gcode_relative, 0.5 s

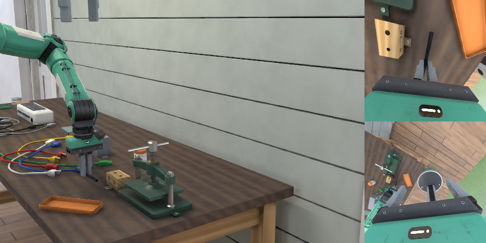R 577 9 563, 0 0 -100, 0 -100 0, 110. L 349 419 62, 0 1 -100, -61 -79 -1, 9. Camera 1049 -886 560, -26 94 -22, 96 27 -1

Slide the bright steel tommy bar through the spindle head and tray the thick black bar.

T1 G91 G1 X0.5 Y0.4 Z-0.2
T2 G91 G1 X15.5 Y-83.9 Z-6.8 A0.1 B-0.2 C20.2 S0.1
